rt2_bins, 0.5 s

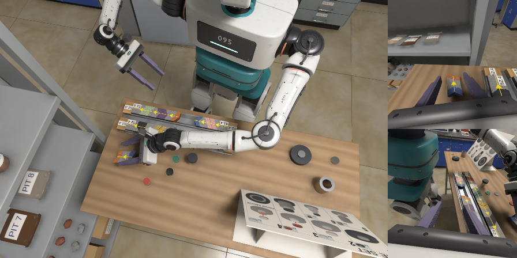R 253 -239 130, -1 77 -64, 100 1 0, 68. L 574 -204 69, 38 -71 -60, -88 -47 0, 68. Base. Camera 710 199 1032, -34 -20 -92, -47 88 -2

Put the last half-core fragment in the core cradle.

0 128 128 128 128 128 128 119 131 124 106 128 128 128 119 128 128 128
